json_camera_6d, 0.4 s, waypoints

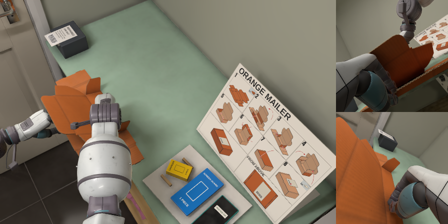R -216 29 1329, -1 51 86, -10 -86 50, 0, tips 17 56 151, 25 67 155, 6 67 153. L -362 44 1330, 63 4 78, -54 74 40, 0, tips 21 -43 152, 30 -61 154, 7 -63 153. Base. Camera 1932, 0 -58 -81
{"right": {"position": [-0.216, 0.029, 1.329], "rotation": [-0.995, 0.084, -0.063, -0.104, -0.859, 0.501], "gripper": 0.000, "thumb": [0.017, 0.056, 0.151], "index": [0.025, 0.067, 0.155], "middle": [0.006, 0.067, 0.153]}, "left": {"position": [-0.362, 0.044, 1.330], "rotation": [0.562, 0.669, -0.487, -0.537, 0.743, 0.400], "gripper": 0.000, "thumb": [0.021, -0.043, 0.152], "index": [0.030, -0.061, 0.154], "middle": [0.007, -0.063, 0.153]}, "base": [0.000, 0.000, 0.000]}

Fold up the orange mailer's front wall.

{"right": {"position": [-0.228, 0.053, 1.349], "rotation": [-0.993, 0.085, -0.085, -0.118, -0.836, 0.537], "gripper": 0.001, "thumb": [0.024, 0.082, 0.140], "index": [0.029, 0.044, 0.145], "middle": [0.007, 0.059, 0.150]}, "left": {"position": [-0.359, 0.042, 1.330], "rotation": [0.560, 0.672, -0.485, -0.541, 0.740, 0.400], "gripper": 0.000, "thumb": [0.026, -0.070, 0.142], "index": [0.028, -0.040, 0.144], "middle": [0.007, -0.060, 0.151]}, "base": [0.000, 0.000, 0.000]}
